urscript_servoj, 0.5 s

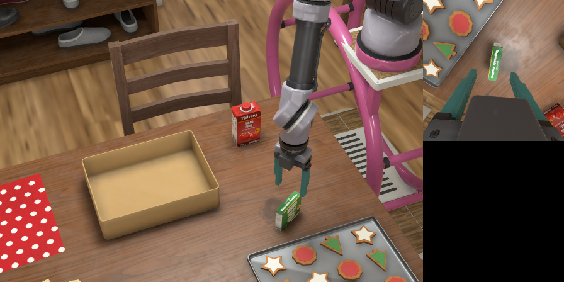R joints 65 42 10 117 -25 26 8, 495 -509 136, 0 1 -100, -81 -58 0, 60. Camera 1557 -1058 1454, -68 22 -70, 34 94 -3
servoj([1.1316, 0.7412, 0.1824, 2.0412, -0.4373, 0.4536, 0.1361])
rq_move(64)

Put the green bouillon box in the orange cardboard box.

servoj([1.1032, 0.7853, 0.1422, 2.0376, -0.4035, 0.3897, 0.2139])
